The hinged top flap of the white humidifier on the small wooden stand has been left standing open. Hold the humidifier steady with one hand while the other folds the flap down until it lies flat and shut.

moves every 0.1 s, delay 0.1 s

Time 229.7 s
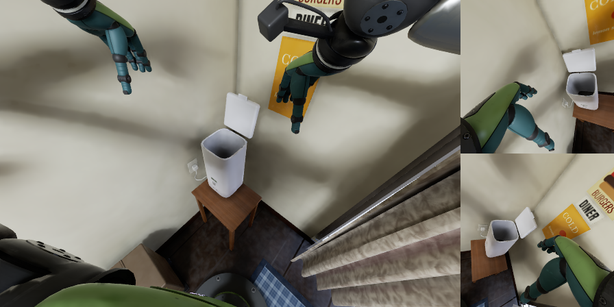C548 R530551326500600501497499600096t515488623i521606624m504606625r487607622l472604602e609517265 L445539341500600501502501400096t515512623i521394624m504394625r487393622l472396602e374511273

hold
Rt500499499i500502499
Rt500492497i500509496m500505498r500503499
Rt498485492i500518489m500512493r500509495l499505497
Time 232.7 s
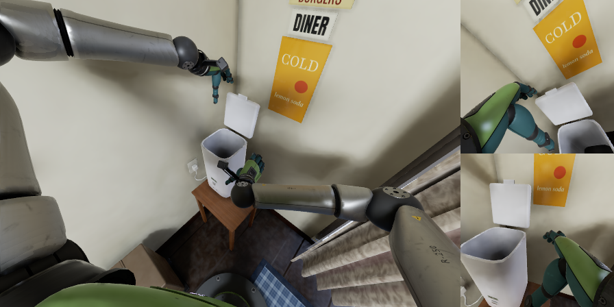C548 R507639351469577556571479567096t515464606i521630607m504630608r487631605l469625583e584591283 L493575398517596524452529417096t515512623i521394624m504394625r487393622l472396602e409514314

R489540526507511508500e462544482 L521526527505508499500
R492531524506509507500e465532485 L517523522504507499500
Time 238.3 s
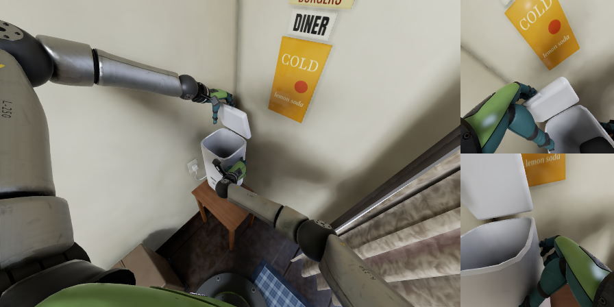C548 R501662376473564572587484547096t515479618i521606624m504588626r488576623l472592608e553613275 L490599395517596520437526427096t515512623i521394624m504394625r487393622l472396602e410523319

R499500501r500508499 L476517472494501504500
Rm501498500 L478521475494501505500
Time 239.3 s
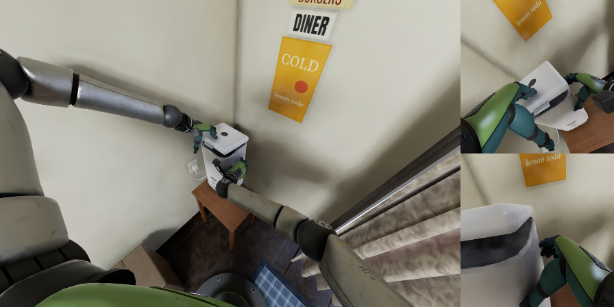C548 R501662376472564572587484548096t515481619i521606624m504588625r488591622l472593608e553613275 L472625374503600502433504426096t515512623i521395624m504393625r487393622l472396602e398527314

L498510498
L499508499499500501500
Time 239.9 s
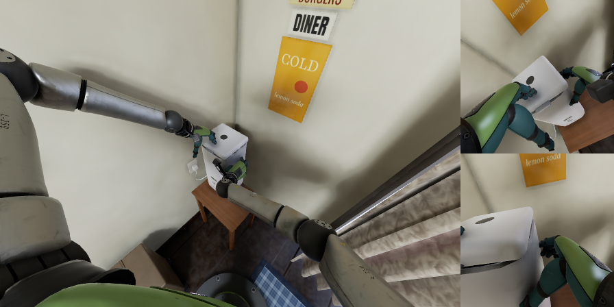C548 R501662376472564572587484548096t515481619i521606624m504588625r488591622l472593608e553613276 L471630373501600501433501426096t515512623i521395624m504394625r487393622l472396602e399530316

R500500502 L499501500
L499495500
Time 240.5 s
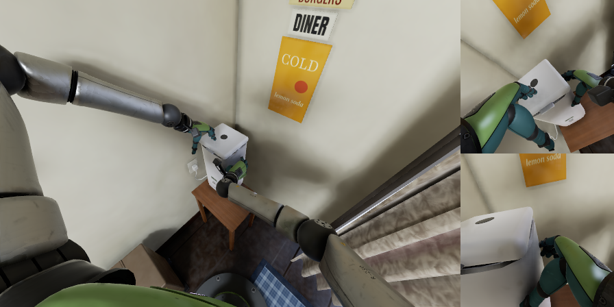C548 R501662376472564571587484548096t514481619i521606624m504588625r488591622l472593608e553613276 L470622373501600501433501426096t515512623i521395624m504394626r487393622l472396602e399525314

hold
L500500500
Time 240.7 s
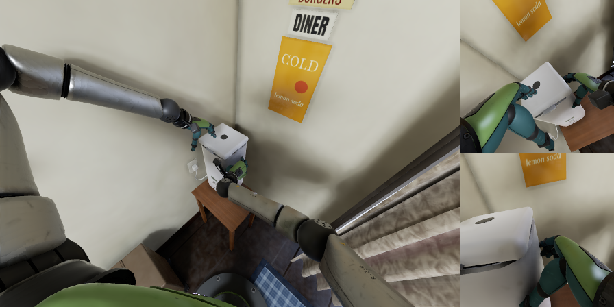C548 R501662376472564571587484548096t514481619i521606624m504588625r488591622l472593608e553613276 L470619373500600500433500426096t515512623i521395624m504394625r487393622l472396602e399522313

hold
hold
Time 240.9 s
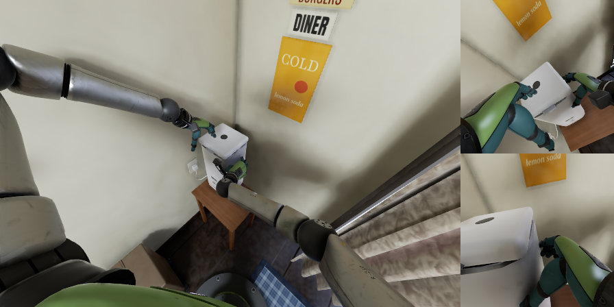C548 R501662376472564571587484548096t514481619i521606624m504588625r488591622l472593608e553613276 L470619373500600500433500426096t515512623i521395624m504393625r487393622l472396602e399522313

R500500496t501501501i500499501m500499500r500501500 L500494501
R501500491t500495499i500507497m500511498r500512497l499510495 L500486500
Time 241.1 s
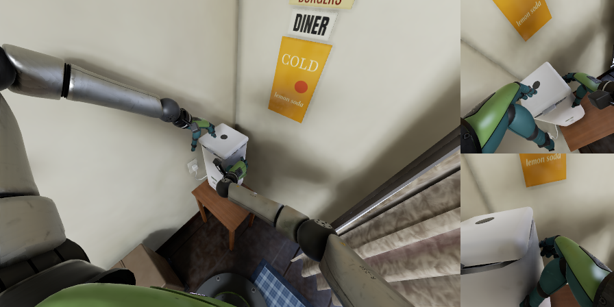C548 R501662376472564571586484548096t514481619i521605624m504588625r488591622l472593608e553613276 L470619373500600500433500426096t515512623i521395624m504393625r487393622l472396602e399522313

R503500483t500487494i500516491m500528493r500528491l498524484 L499478499
R506499475t503483488i500522485m500537487r500532487l498527481 L499473499
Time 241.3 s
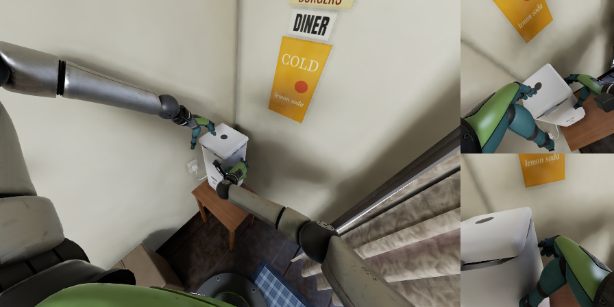C548 R501662374472564571586484548096t515478619i521609623m504593624r488598620l472597606e554614275 L470615373501600500433500426096t515512623i521395624m504393625r487393622l472396602e398521312

R507498468t502488489i500515489m500527488r500527486l498523480e525508489 L499470499
R508497464t499494493i500510491 L499470498
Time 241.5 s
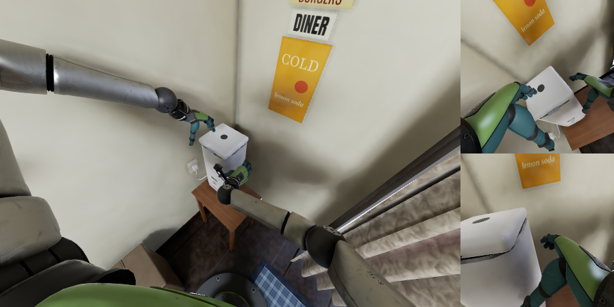C548 R503661368472564572587484548096t517467611i521623613m504619616r488621612l471616594e559616272 L470609373501600500433500426096t515512623i521395624m504393625r487393622l472396602e396520309

R508494463t498499497m500508494 L498471497
R508493465r500502498 L497472497
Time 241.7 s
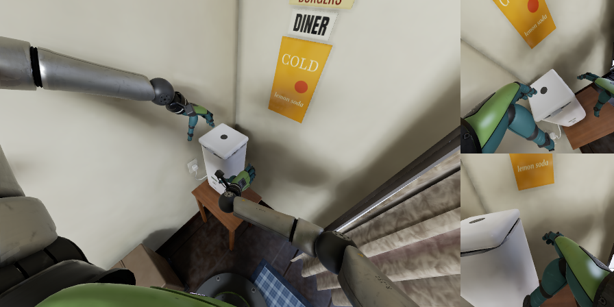C548 R504661360472564572586484548096t516464607i521628609m504626611r488630606l470623586e565618270 L470603372501600500433500426096t515512623i521395624m504393625r487393622l472396602e394518307

R506495474e517504490 L498478497
R503497485e509500496 L499487498
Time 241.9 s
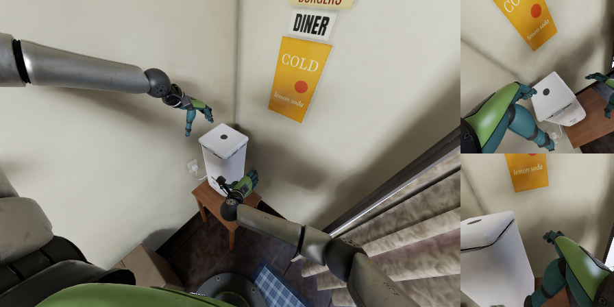C548 R506659351472564572586484548096t515464606i521629607m504630608r488631605l470624585e571620266 L469596372500600500433500426096t515512623i521395624m504393625r487393622l472396602e391517303

R501498493 L499495500
hold
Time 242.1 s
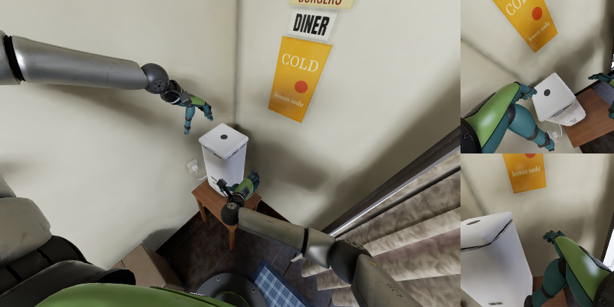C548 R507658350472564572586484548096t515464606i521629607m504630608r488631604l470624585e572620265 L469594371501600500433500426096t515512623i521395624m504393625r487393622l472396602e391517303

L500500500
hold
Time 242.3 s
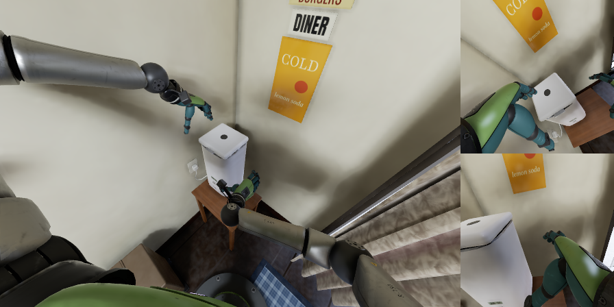C548 R507658349472564572586484548096t515464606i521629607m504630608r488631604l470624585e572620265 L469594371500600500433500426096t515512623i521395624m504393625r487393622l472396602e391517303

hold
hold
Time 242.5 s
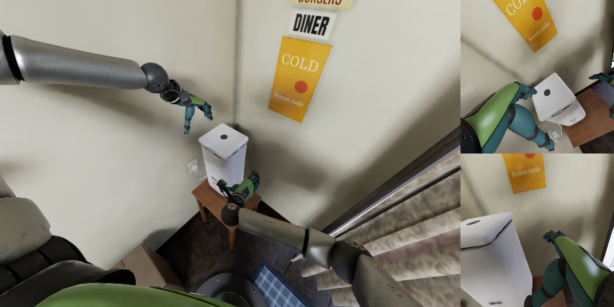C548 R507658349472564572586484548096t515464606i521629607m504630608r488631604l470624585e572620265 L469594371500600500433500426096t515512623i521395624m504393625r487393622l472396602e391517303

hold
hold
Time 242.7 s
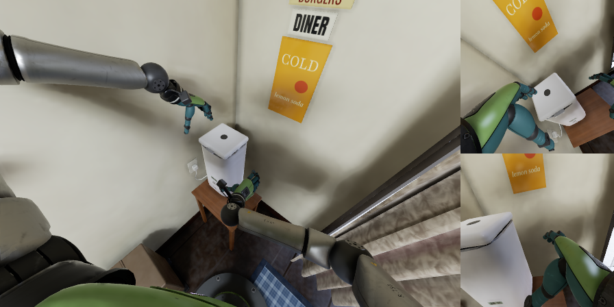C548 R507658349472564572586484548096t515464606i521629607m504630608r488631604l470624585e572620265 L469594371500600500433500426096t515512623i521395624m504393625r487393622l472396602e391517303

hold
hold
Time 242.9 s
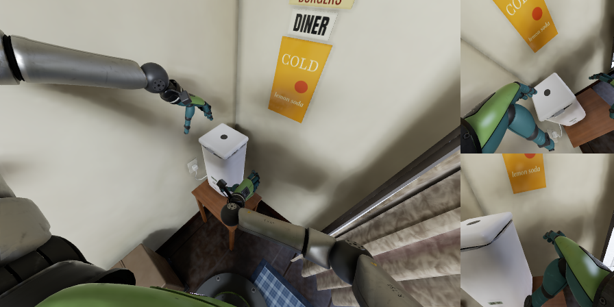C548 R507658350472564572586484548096t515464606i521629607m504630608r488631604l470624585e572620265 L469594371500600500433500426096t515512623i521395624m504393625r487393622l472396602e391517303

done
